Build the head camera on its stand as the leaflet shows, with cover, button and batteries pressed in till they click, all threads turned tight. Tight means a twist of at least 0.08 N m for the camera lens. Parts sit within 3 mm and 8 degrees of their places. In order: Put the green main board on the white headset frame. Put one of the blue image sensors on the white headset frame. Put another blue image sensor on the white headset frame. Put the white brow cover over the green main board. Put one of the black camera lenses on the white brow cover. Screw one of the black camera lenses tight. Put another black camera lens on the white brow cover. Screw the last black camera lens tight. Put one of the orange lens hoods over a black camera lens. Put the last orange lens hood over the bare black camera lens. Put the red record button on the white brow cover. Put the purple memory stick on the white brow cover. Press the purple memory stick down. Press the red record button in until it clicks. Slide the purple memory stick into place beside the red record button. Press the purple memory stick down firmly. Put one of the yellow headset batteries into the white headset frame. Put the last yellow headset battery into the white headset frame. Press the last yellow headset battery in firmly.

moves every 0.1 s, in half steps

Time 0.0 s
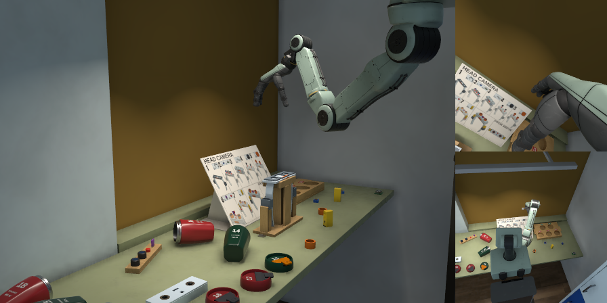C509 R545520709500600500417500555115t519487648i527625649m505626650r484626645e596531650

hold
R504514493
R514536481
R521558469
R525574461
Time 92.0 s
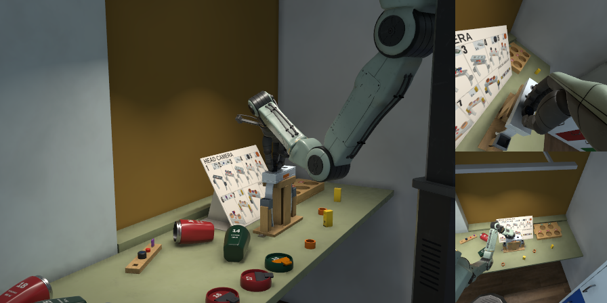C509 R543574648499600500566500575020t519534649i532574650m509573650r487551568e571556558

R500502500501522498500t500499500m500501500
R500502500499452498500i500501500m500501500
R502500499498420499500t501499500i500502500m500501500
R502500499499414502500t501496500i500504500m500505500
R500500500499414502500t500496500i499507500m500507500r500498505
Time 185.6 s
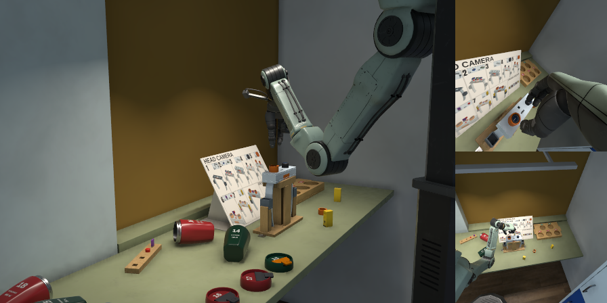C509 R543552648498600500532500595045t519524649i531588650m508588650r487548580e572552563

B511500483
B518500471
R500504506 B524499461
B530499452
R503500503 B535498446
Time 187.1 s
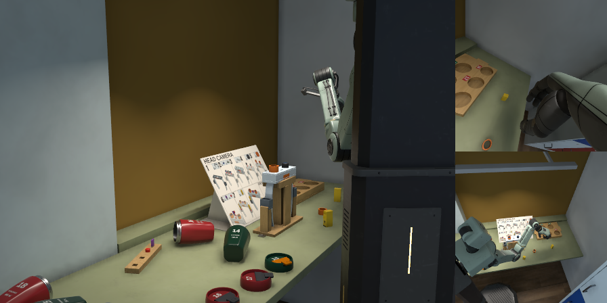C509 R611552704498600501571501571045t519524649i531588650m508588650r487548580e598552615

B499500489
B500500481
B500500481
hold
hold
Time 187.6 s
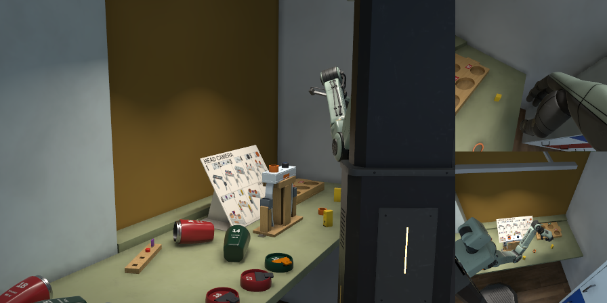C509 R619552703498600501574501567045t519524649i531588650m508588650r487548580e602553615

hold
hold
hold
hold
R494516498500492500500t500498500i500502500m500502500
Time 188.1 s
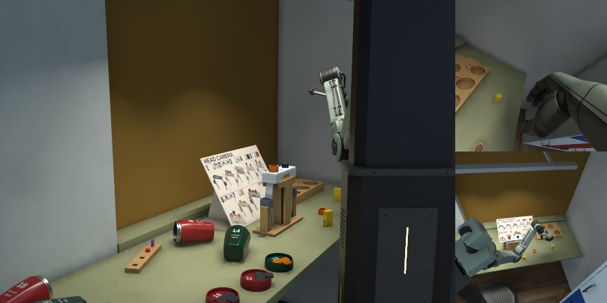C509 R618552703498600501574500567045t519524649i531588650m508588650r487548580e602553615

R483536493500482500500t500497500i500503500m500503500
R474570489500468500500
R468600487500458500500
R467614485500452500500
R467616485500448500500
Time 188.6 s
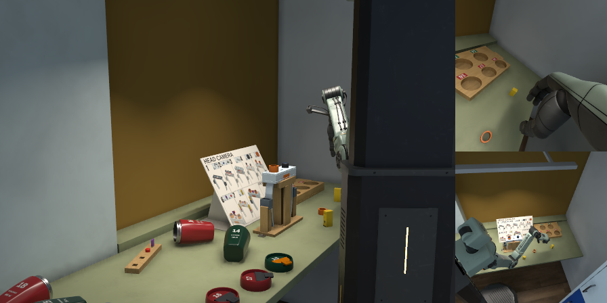C509 R611573700499600500549501587050t519522649i531591650m508591650r487548580e603562600

R466616486502446501500
R466616486502444501500
R466616486502446501500
R470614488502450501500
R474606489502456501500
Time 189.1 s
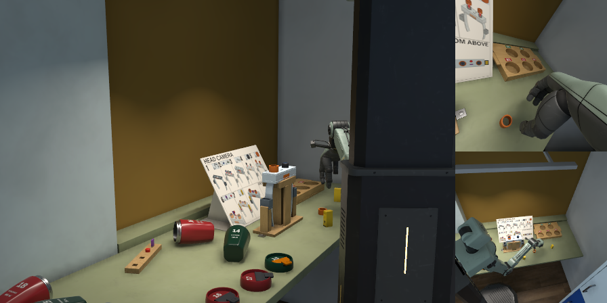C509 R603601697500600499505501600050t519522649i531591650m508591650r487548580e605569584

R480592490502464501500
R487572494502476501500
R495554496500486500500
R499530498
hold
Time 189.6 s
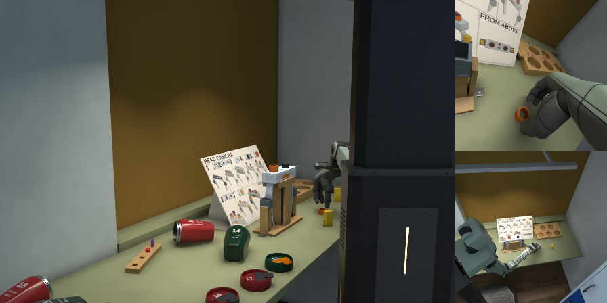C509 R599622695500600499480501598050t519522649i531591650m508591650r487548580e605570581

hold
hold
R500506500
R499514502502500501500
R499522502
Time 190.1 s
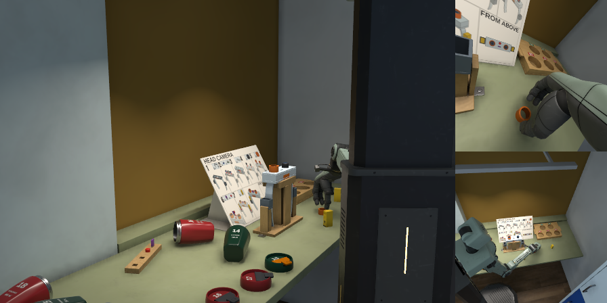C509 R599624695500600500480500598050t519522649i531591650m508591650r487548580e605570581

R500522500
R500520500
R500516500t500503500i500499500m500498500
R500512500t500507500i500495500m500495500
R500510500m500495500
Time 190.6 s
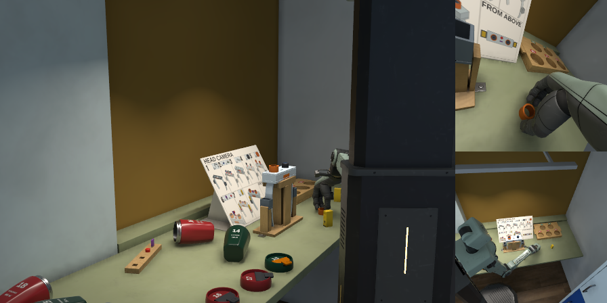C509 R599629695500600500480500598042t519526649i531588650m508588650r487548580e605570581

Rt500505500i500495500m500495500
Rt500505500i500495500m500495500
Rt500505500i500495500m500495500
Rt500505500i500495500m500495500
Rt500502500i500495500m500495500
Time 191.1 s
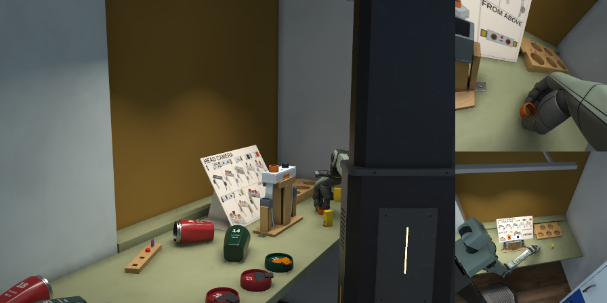C509 R599629696500600501480499598030t519532649i531581650m508581650r487548580e605570581

Rt500503499i499499500m500499499
R500496500t501508497i499498499m500498498r500500498
R500492500t501514497i499496499m500496498r500500496
R500484500t501514497i499494498m500494498
R500478500t501512497r500500496
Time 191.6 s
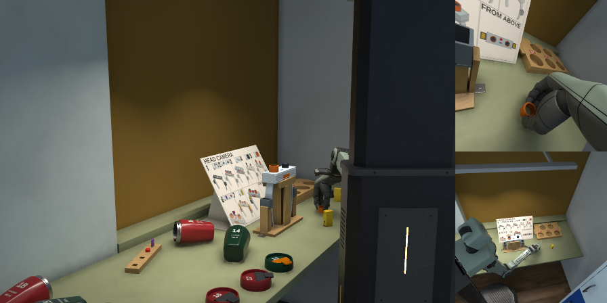C509 R599626696500600501480499598028t519534648i531582650m508580650r487548576e605570581

R500472500i499493498r500500497
R500470500r500500497
R500480500r500501497
hold
Rr500501497
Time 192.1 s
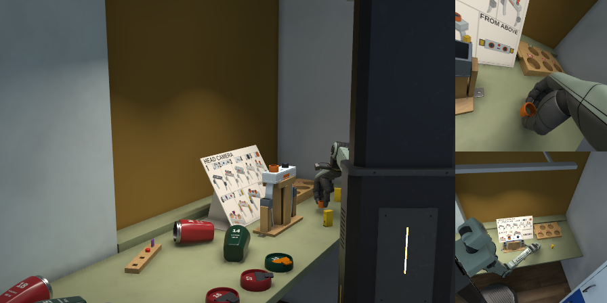C509 R599622696500600501480499598028t519534648i531581650m508580650r487549571e605570581

hold
R500494500r500501497
R500468500
R498438499
R493414496r500501499
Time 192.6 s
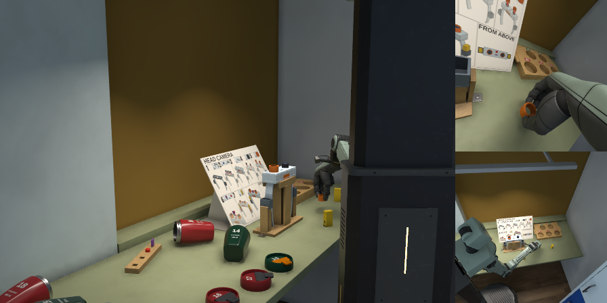C509 R598612695500600501480499598028t519534648i531581650m508580649r487551568e605570581

R490400493
R484396489
R477396485
R469398479498496499500
R459402474498494501500
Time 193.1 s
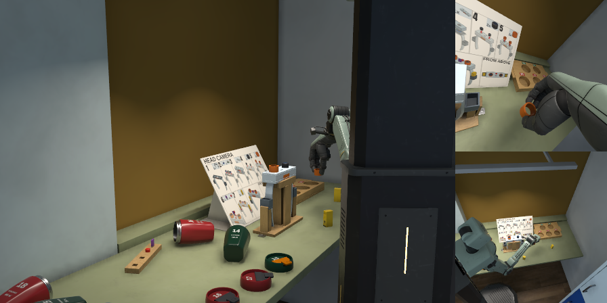C509 R592584691500600501479499598028t519534648i531581650m508580649r487551567e604568586

R449410467498490501500
R440418462498486501500
R433428456499484502500
R426440452499482502500
R418456446498482501500
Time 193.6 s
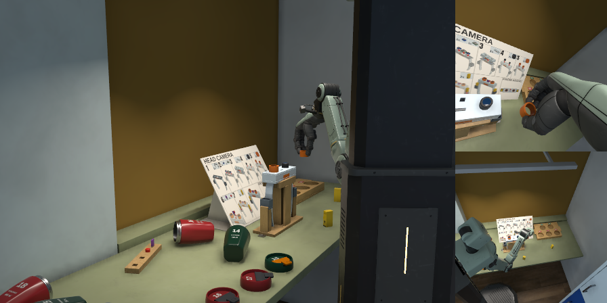C509 R574564679499600501466498594028t519534648i531581650m508580649r487551567e599567590

R414472445498484501500
R421492449499486502500
R432508454499488502500
R455524469499492502500
R477534485
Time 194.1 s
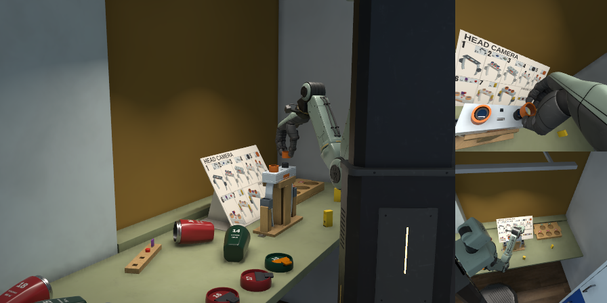C509 R557565668499600501456498590028t519534648i531581650m508580649r487551567e594568584

R491524495498498499500
R498508499
hold
hold
R501504498501500502500
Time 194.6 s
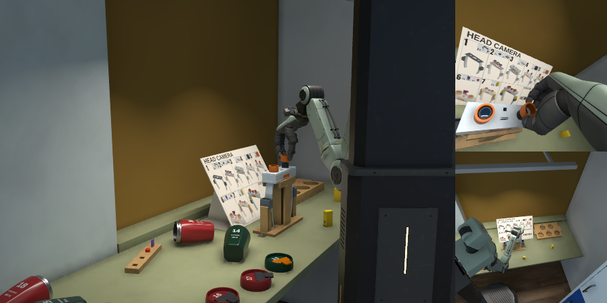C509 R556568668499600501456499590028t519534648i531581650m508580649r487551567e594569582

R499508498
R499508498499500502500
R500506500
R499506502
R500506500
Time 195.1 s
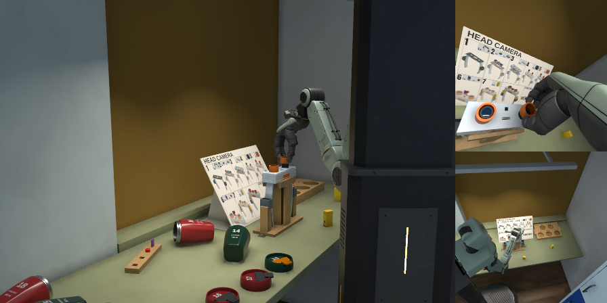C509 R556570668497600501456498590028t519534648i531581650m508580649r487551567e595569581

R501506498
hold
R500502500
hold
hold
hold
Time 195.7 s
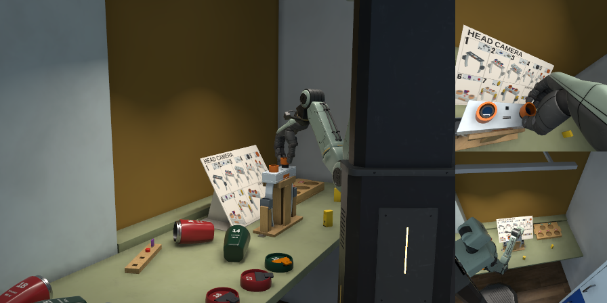C509 R556570667497600501456498590028t519534648i531581650m508580649r487551567e595570580

R500506500
R500512500
R500514500
R500512500
R500510500
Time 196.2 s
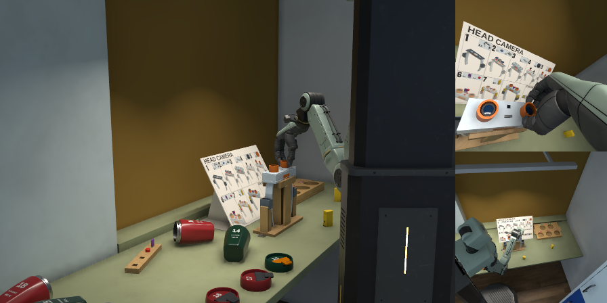C509 R556573667497600501456498590028t519534648i531581650m508580649r487551567e596570578

R500508500
hold
hold
Rt501509498i500495499m500496499
Rt500503500i500498500m500498500
Rt500499500i500501500m500501500
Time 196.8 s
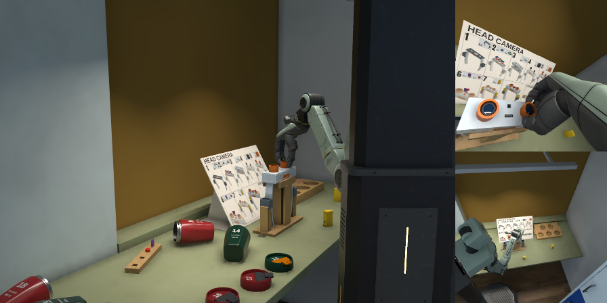C509 R556574667497600501456498590029t519533649i531582650m508581650r487551567e596570578

hold
Rt500499500i500501500m500501500
Ri500501500m500501500
Rt500497500i500503500m500503500
Rt500493500i500506500m500506500r500499504
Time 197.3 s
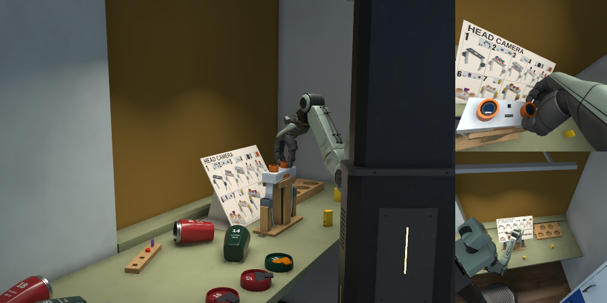C509 R556574667497600501456498590035t519530649i531585650m508584650r487551567e596570577

Rr500498506
Ri500502500r500499506
Rt501499500r500499507
Rr500499506
Rr500499505
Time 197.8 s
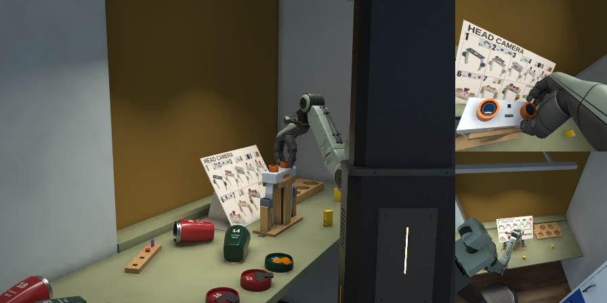C509 R556574667497600501456498590044t519525649i531588650m508588650r487549577e596570577

hold
hold
R502496501
R502492501
R500486500
R500478500
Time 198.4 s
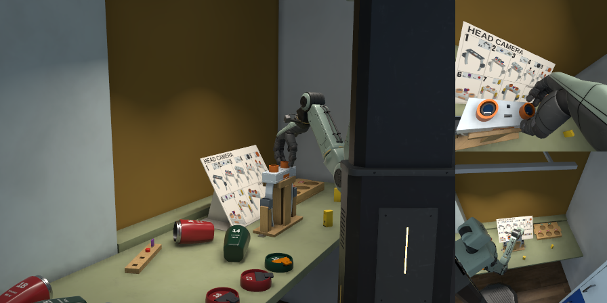C509 R556573667497600501456498590044t520525649i531588650m508588650r487548580e596570578

R500472500
R500472500
R500482500
hold
hold
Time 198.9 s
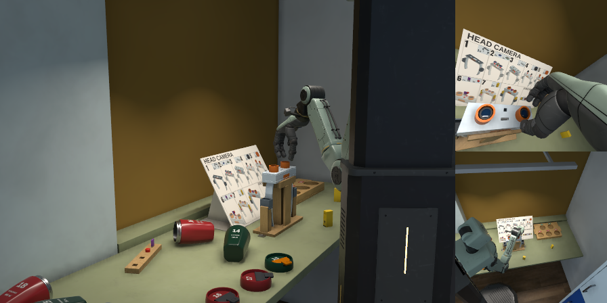C509 R556567667497600501456498590044t520525649i531588650m508588650r487548580e595569582

hold
Rt500499501i499501501m500499500
Rt500491502i498511503m499490496
Rt500478502i495524502m498474476
Rt500469499i494530498m499468454
Rt500473497i493523496m501479450
Ri493512497
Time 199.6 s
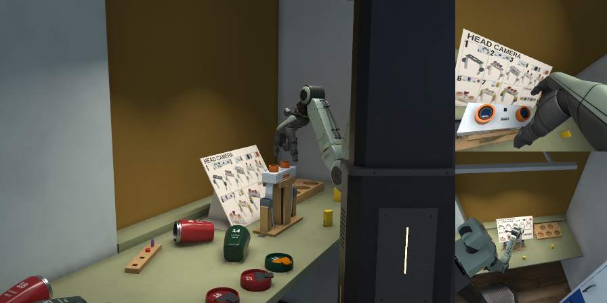C509 R556567667497600501456498590076t519493649i524621650m507553603r487548580e595569582

Rm501498490
Rm500500496
hold
R494498490500498500500t500504501i500497501
R485496471500494500500t500508501i500493501
